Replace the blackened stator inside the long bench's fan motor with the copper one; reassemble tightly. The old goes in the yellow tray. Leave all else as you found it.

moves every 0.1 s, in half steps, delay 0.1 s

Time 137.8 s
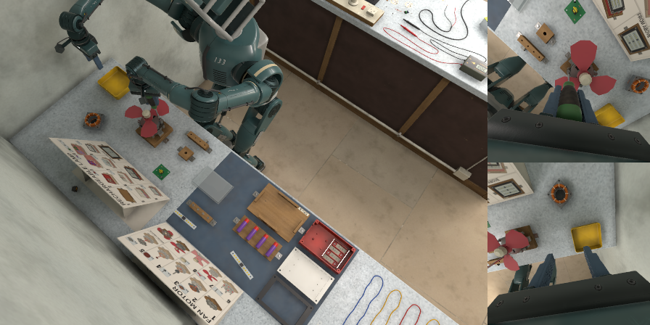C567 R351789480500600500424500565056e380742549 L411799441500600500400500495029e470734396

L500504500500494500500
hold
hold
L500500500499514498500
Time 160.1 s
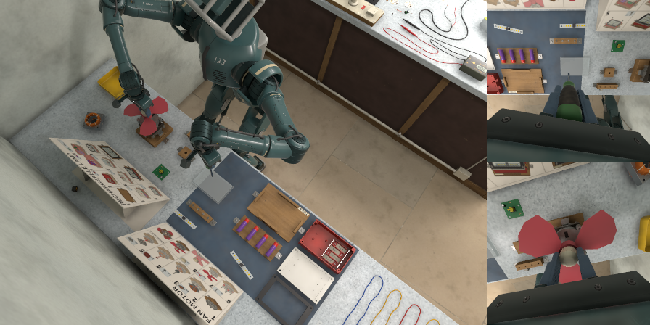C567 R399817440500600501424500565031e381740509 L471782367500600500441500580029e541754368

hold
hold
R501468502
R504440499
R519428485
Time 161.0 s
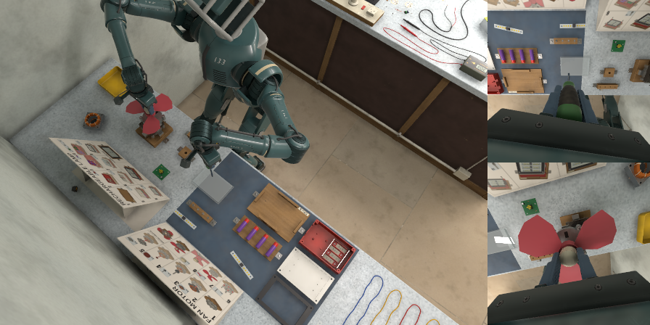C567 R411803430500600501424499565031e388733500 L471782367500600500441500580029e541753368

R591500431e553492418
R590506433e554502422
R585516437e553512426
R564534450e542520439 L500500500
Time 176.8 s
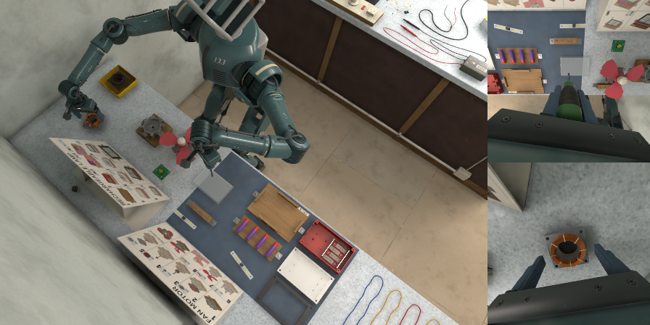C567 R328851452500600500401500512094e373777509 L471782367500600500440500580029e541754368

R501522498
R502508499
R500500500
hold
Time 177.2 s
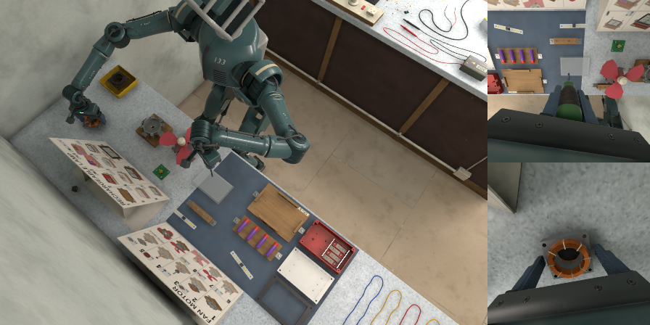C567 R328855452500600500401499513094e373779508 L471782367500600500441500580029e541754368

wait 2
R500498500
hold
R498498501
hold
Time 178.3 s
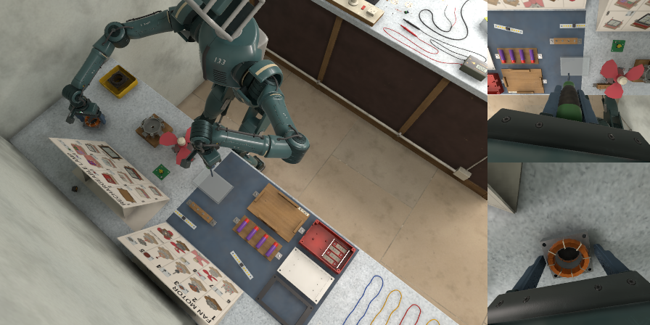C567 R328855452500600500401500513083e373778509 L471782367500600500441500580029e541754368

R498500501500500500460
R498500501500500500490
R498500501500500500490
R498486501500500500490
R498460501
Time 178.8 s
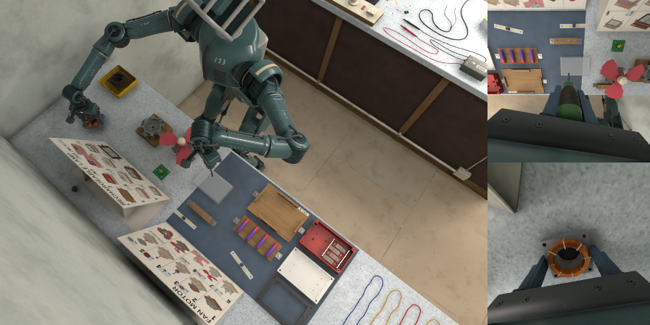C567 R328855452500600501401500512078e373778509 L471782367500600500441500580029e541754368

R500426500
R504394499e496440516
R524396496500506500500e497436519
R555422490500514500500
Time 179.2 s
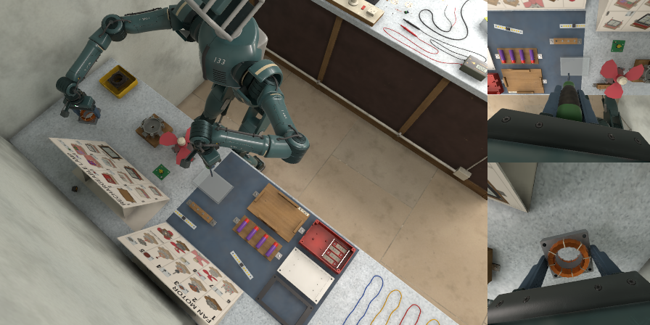C567 R329837452500600500401500514078e372768512 L471781367500600500441500580029e541753368

R585458486500520500500
R599476483500522500500
R607490482499524498500
R609494482499524498500
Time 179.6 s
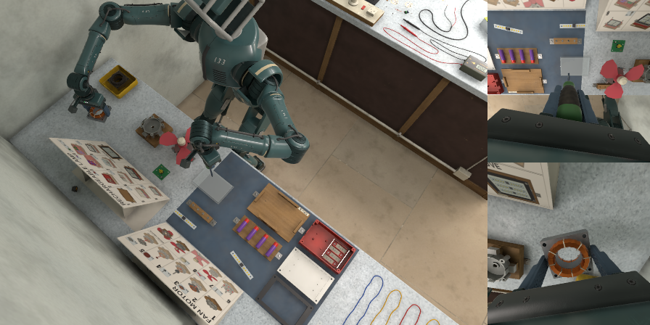C567 R349832449500600500405499530078e372761518 L471782367500600500441500580029e541753368

R609496482499526498500
R607496480500526500500
R607496480500524500500e507478486
R609494482500524500500e509478477
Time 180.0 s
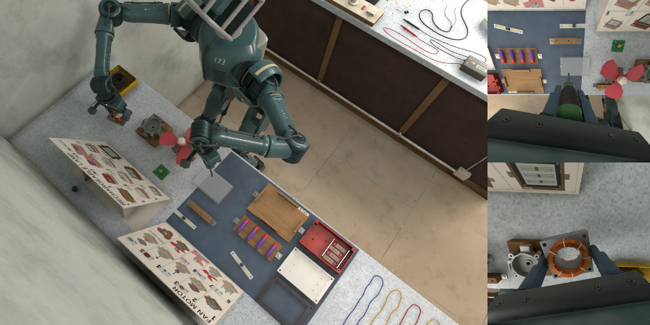C567 R372832445500600500412499547078e372758517 L471782367500600500441500580029e541753368

R609494482499524498500e509480473
R607494480499524498500e511482464
R591498485500522500500e511486464
R569502488500516500500e510492468
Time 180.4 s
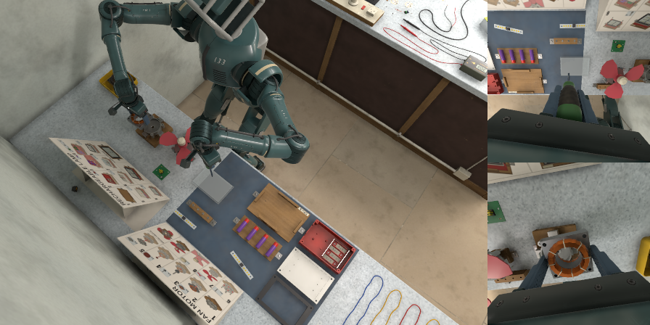C567 R394832441500600500421500561078e375754510 L471782367500600500441500580029e541753368

R542504493500510500500e507496480
R518500497e502498493
Re500498500
hold
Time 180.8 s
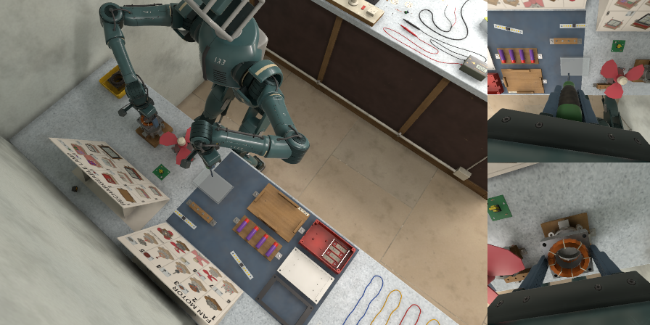C567 R399833440500600500424500565078e376754507 L471781367500600500441500580029e541753368

hold
R500512500
R500526500
R500530500
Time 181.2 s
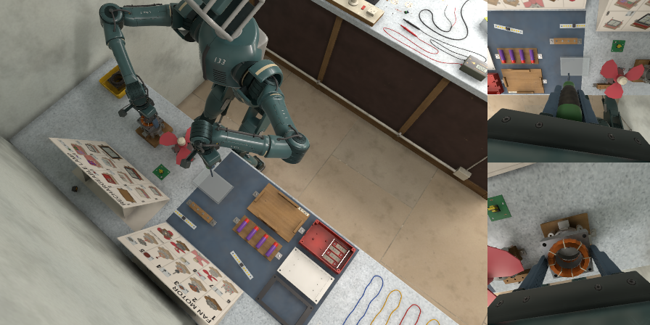C567 R399837440500600500424500565078e375756507 L471782367500600500441500580029e541753368

R500524500
R502520499
R502518499
R500510500
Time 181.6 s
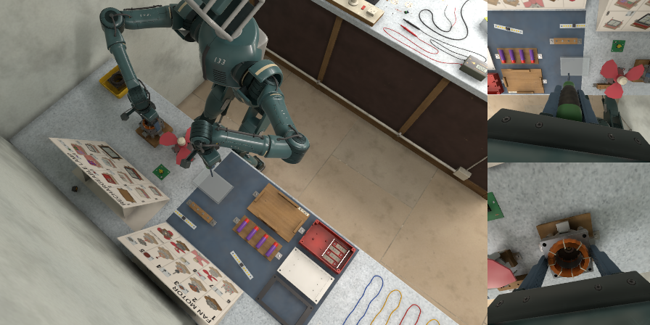C567 R399843440500600500424500565078e375759505 L471782367500600500441500580029e541753368

hold
hold
R500504500499500498512
hold
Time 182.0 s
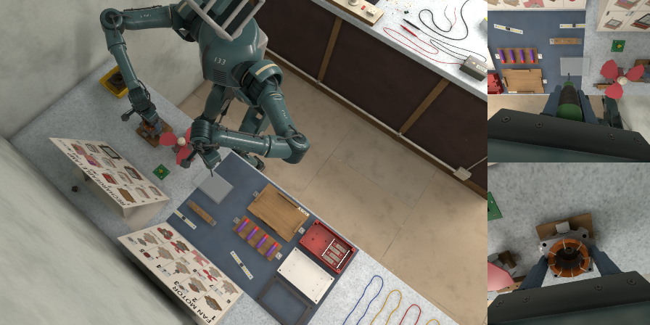C567 R399843440500600500424500565083e375759505 L471782367500600500441500580029e541753368

R501502502500500500500
hold
R500496500
R500478500
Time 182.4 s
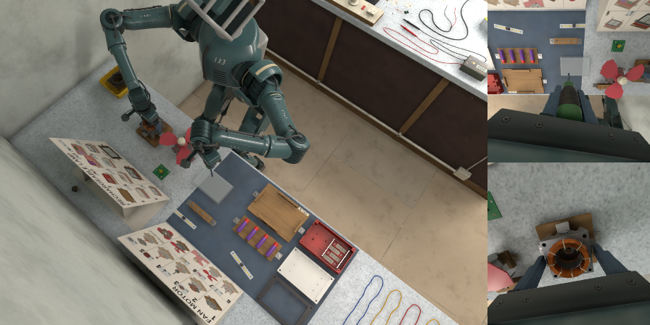C567 R399843440500600500424500565090e375759505 L471782367500600500440500580029e541753368

R500454500
R503428497e507458511
R514416490
R538434471
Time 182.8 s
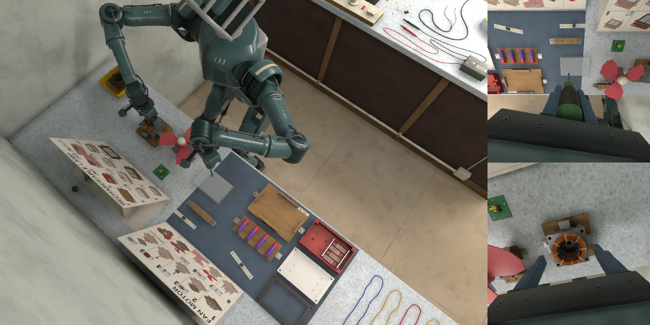C567 R400829439500600500424500565090e376752507 L471781367500600500441500580029e541753368

R562462453
R574480442
R577486439
R577486441
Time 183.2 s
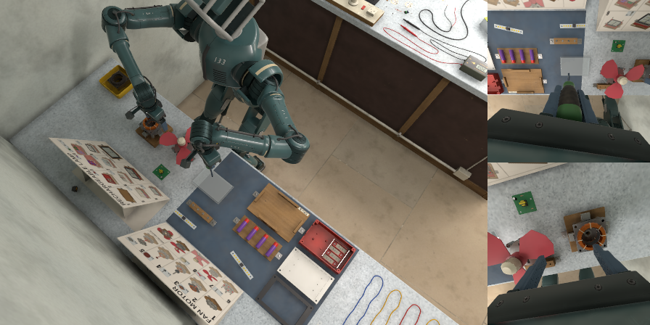C567 R415823428500600500424500565090e383749493 L471782367500600500440500580029e541753368

R577482441
R577478441
R572478444
R558482454
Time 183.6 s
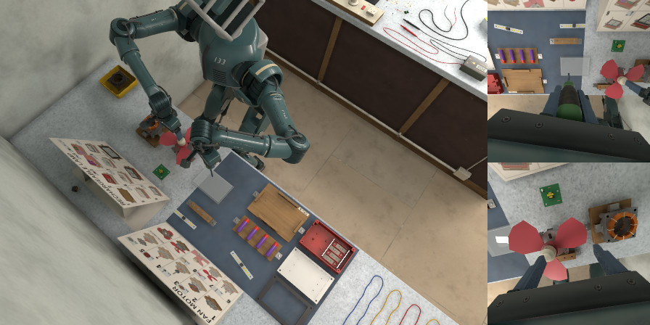C567 R431819416500600501424500565090e394748479 L471782367500600500440500580029e541753368

R541486467
R522492482
hold
hold
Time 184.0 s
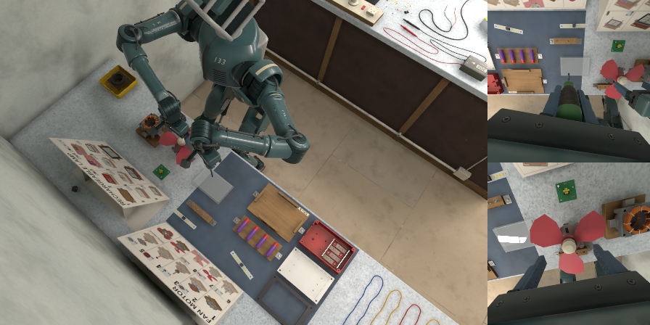C567 R437817411500600500424500565090e399748474 L471782367500600500441500580029e541753368

hold
R501524502500502500460
R501548502
R499558502
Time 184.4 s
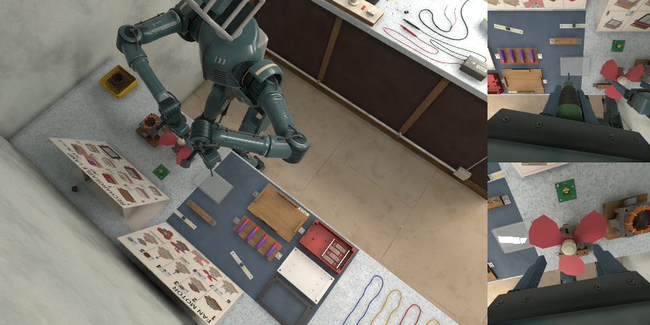C567 R437822411500600500424500565080e398750473 L471782367500600500441500580029e541753368

R498552501e498518494
R500532500
hold
hold
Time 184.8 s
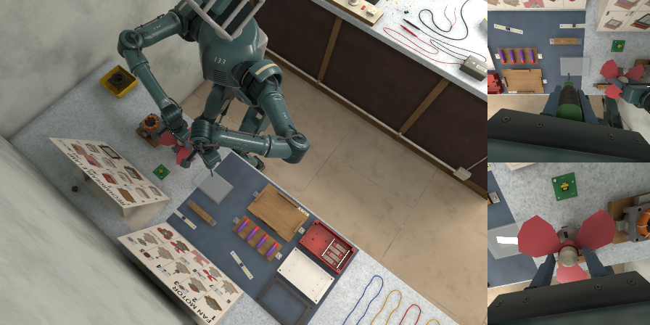C567 R436829411500600500424500565050e398753472 L471782367500600500440500580029e541753368

R500500500
R500500500498500499460
R500500500499500498460
R500500500500500500460
R500500500500500500463
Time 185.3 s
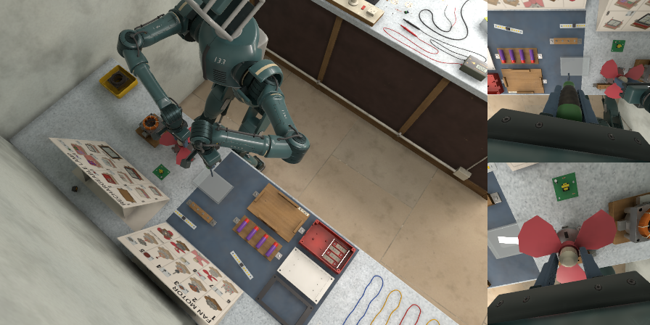C567 R436829411501600500424501565033e398753473 L471782367500600500441500580029e541753368

hold
R500500500
R500496500
R500474500
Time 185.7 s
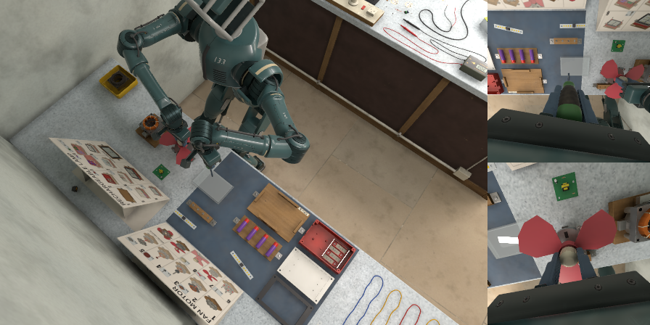C567 R436829411501600500424501565031e398753473 L471782367500600500440500580029e541753368

R500446500
R497418503
R492400508
R473404522
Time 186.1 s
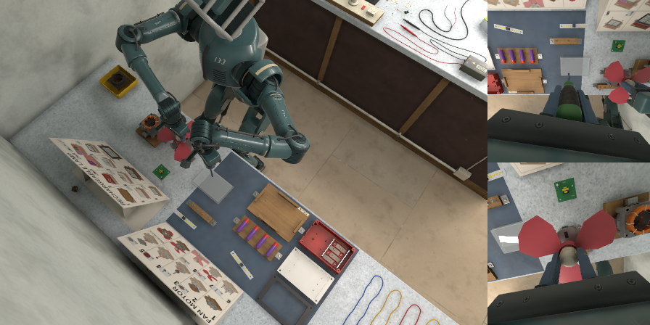C567 R436814412501600500424501565031e398746476 L471782367500600500441500580029e541753368

R452422537
R433452553
R423476559
R418492565
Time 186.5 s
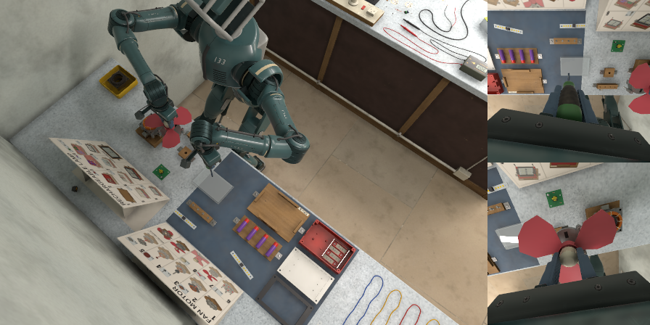C567 R423803422501600499424501565031e389741489 L471782367500600500441500580029e541753368

R418496565
R417498563
R421498560501500502500e470504576
R436498550e479502563
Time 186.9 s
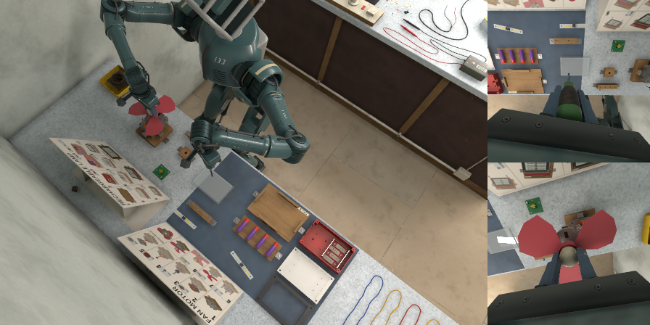C567 R405804435500600500424501565031e380742506 L471782367500600500440500580029e541753368

R456496536e487502545
R476496519
R491496506
hold
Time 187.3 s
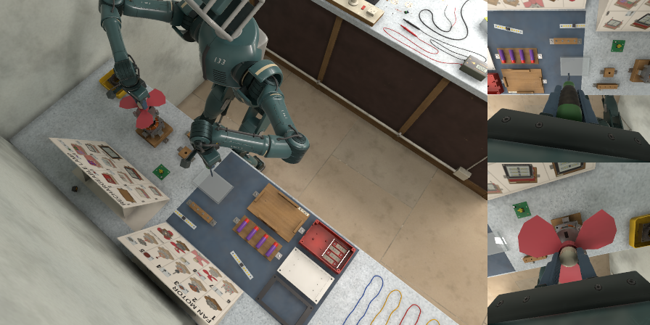C567 R399804440500600500424500565031e378743513 L471782367500600500441500580029e541753368

hold
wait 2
R502512499
R499528498
R499536498
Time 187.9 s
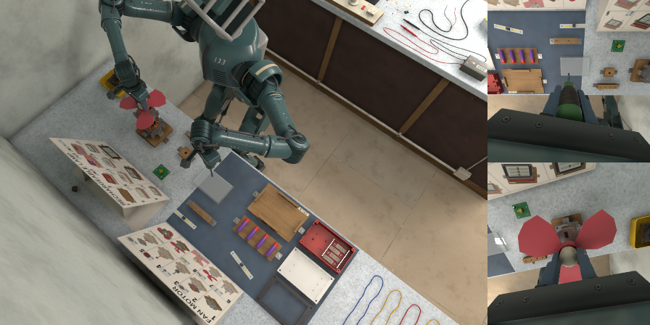C567 R399807440500600500424500565031e378744512 L471782367500600500441500580029e541753368

R500532500
R501530502
R500528500500498500500
R500522500500494500500
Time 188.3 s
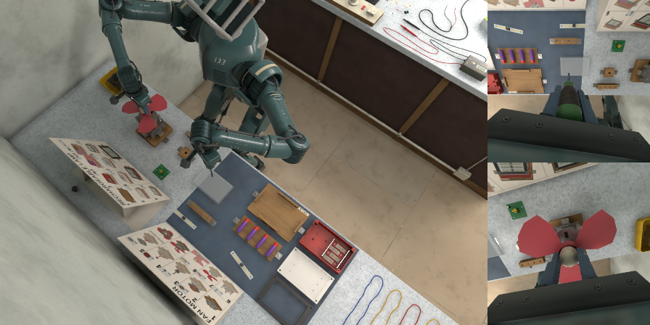C567 R399814440500600500424500565031e377748511 L471782367500600500441500580029e541753368

R502512499500490500500
R500506500500498500500
R500504500500508500500
R500502500500514500500
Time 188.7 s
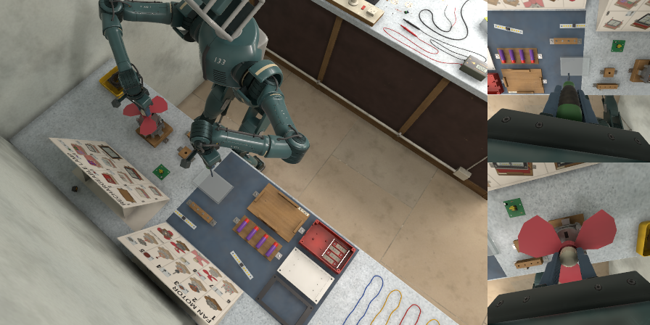C567 R399817440500600500423500564031e376749511 L471782367500600500440500580029e541753368

R500500500500514500500
R500500500500504500500
R500502500500492500500
R500504500500488500500
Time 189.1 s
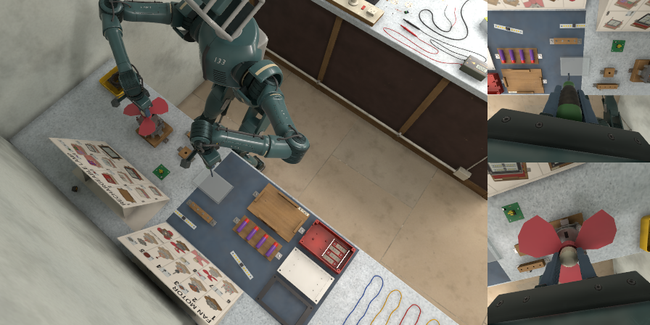C567 R399818440500600500425500566031e376750510 L471782367500600500441500580029e541754368

R502506499500492500500
R502508501
R501510502500502500500
R500512500498504501500
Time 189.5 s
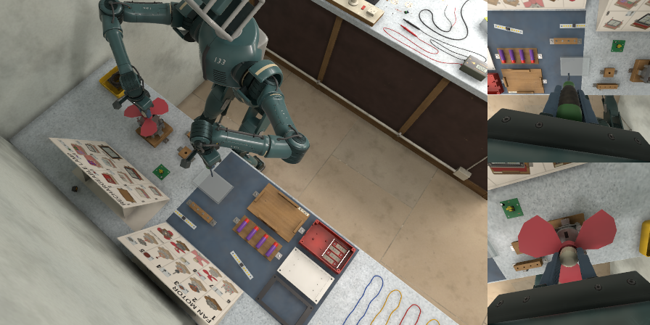C567 R399820440500600500423500564031e376751510 L471782367500600500441500580029e541753368

R500510500
R500504500
hold
hold
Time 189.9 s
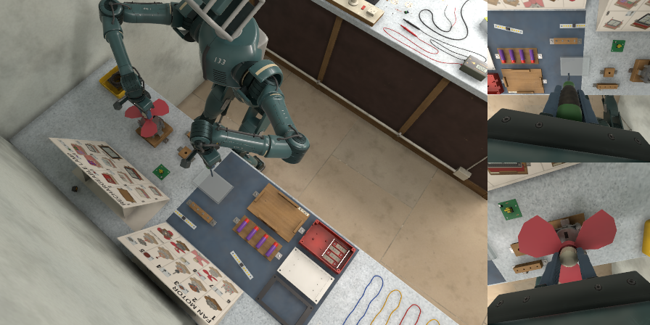C567 R399822440500600500424500565031e376751510 L471782367500600500441500580029e541753368

R500504500500500500525
hold
hold
hold
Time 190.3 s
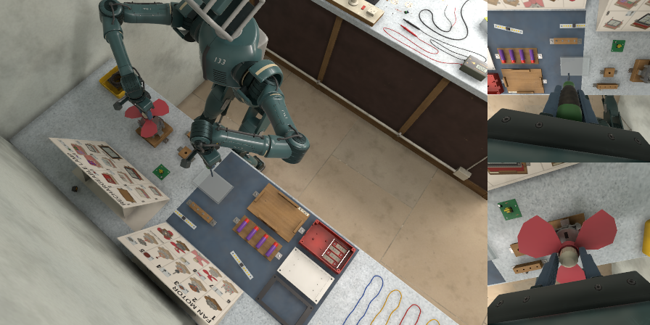C567 R399822440500600500424500565049e376752510 L471782367500600500441500580029e541754368

hold
R500500500
R500486500
R500464500
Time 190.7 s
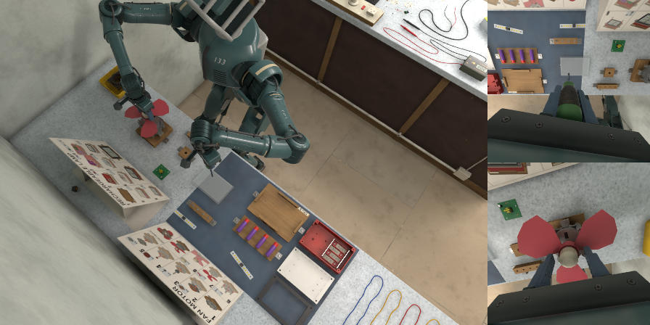C567 R399821440500600500424500565056e376751510 L471782367500600500440500580029e541754368

R491442506e506470517
R476432521e505466534
R456436538 L490498511
R440452555 L472498528
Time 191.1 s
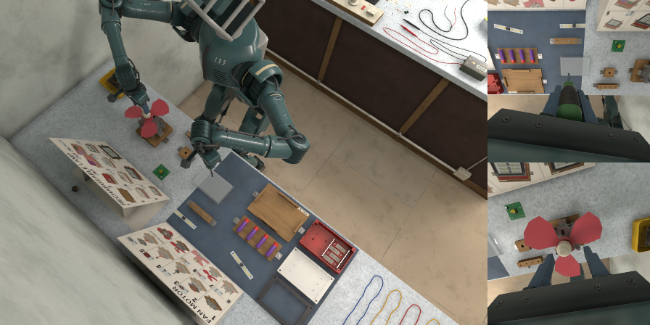C567 R394808444500600499424500565056e376746517 L471781368500600500440500580029e540753368

R430466564 L453498549e460474498
R424470565 L437496566e442462501
R424470565 L428494574e431460504
R426470565 L425496577e423464506
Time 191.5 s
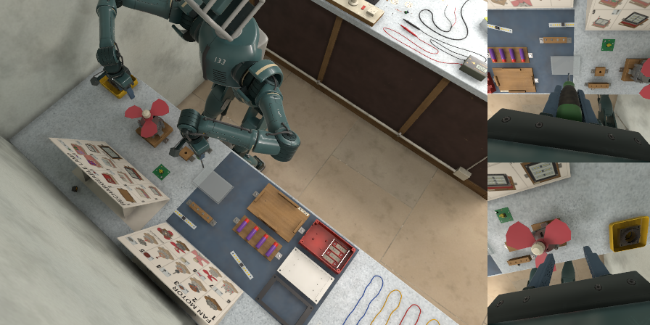C567 R378801458501600499424501565056e375747533 L458781380500600499440501580029e529746368

R426470565 L425496577e420466511
R425470563 L425496575e417468515
R428470564 L425494575e416470520
R428470564 L425494577e416472526
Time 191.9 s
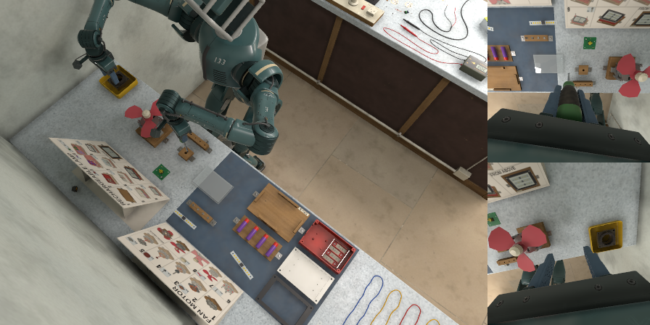C567 R363795471501600499424501565056e376748545 L442780397500600500440501580029e511739371

R436474556 L427496577e415476532
R450480544 L427498577e415478539
R470486527 L427496575e417480545
R487494512 L425494575e418484550
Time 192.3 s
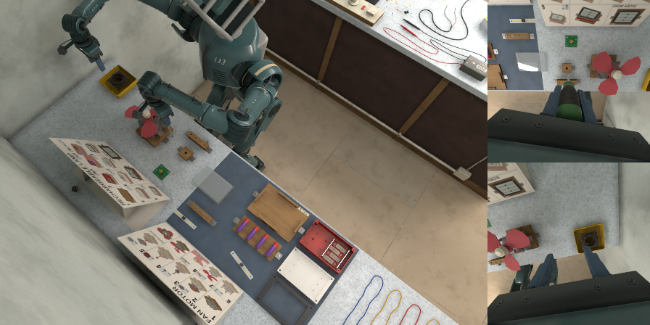C567 R352790481501600499424501565056e377749550 L426779413501600500440501580029e492734379

L427496577e420488556
L427496577e421492562
L425496577e424498565
L427496575e427500571
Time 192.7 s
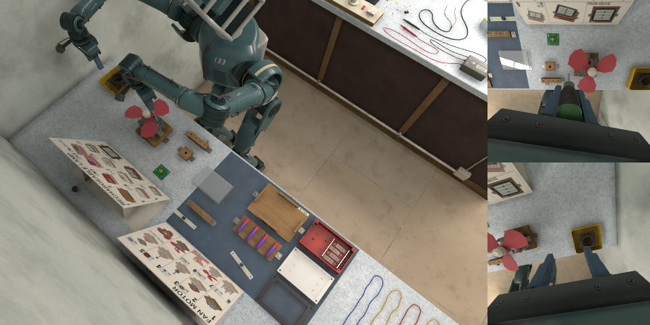C567 R351790481500600500424500565056e377749550 L410778429501600500440500580029e475733393

L436500564e441502565
L452504548
L470506528
hold
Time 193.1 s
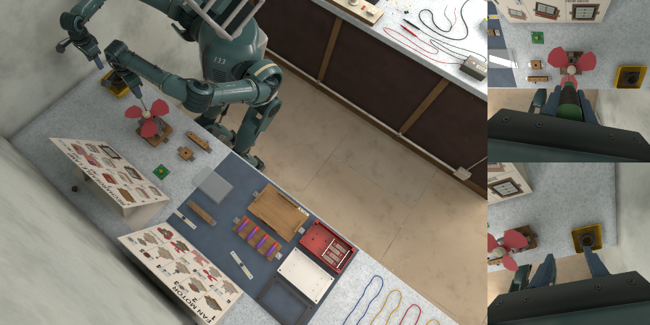C567 R351790481500600500424500565056e377749550 L400779440501600500440500580029e464734404

hold
hold
L500500500
L501500502500498500500
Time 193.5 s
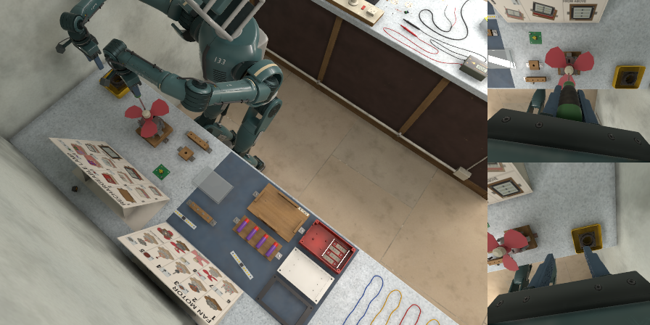C567 R351790481500600500424500565056e377749550 L399779440500600500440500580029e464734404

L498500509500488500500
L496500516500474500500
L493500522500460500500
L493502529500450500500
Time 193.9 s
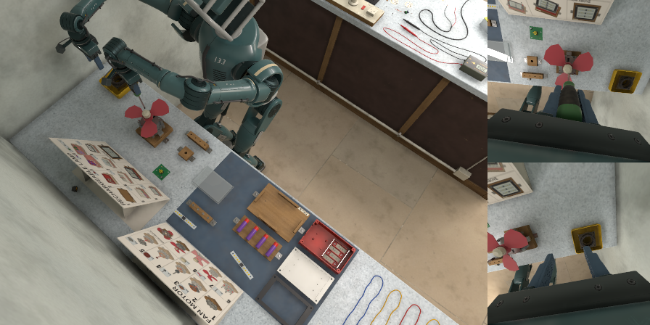C567 R351790481500600500424500565056e377749550 L398779443500600500427500569029e463733406

L494502531498446501500e495486530
L493504529498444501500e497486530
L496508526501444502500e497490521
R500500500 L497516519501446502500e497494513
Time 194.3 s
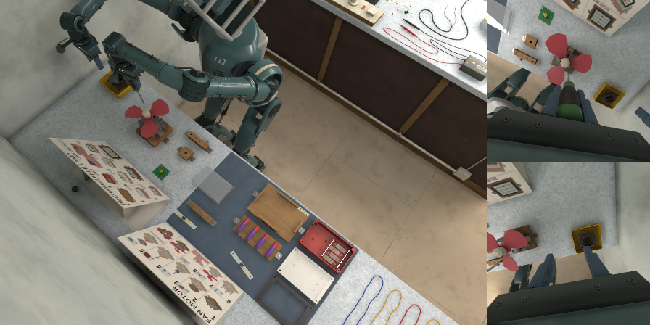C567 R351790481500600500424501565056e377749550 L397780449500600500406500534029e462731412

L499526511500446500500e500496506
L502532508500444500500
L505536503500444500500
L504538501500446500500
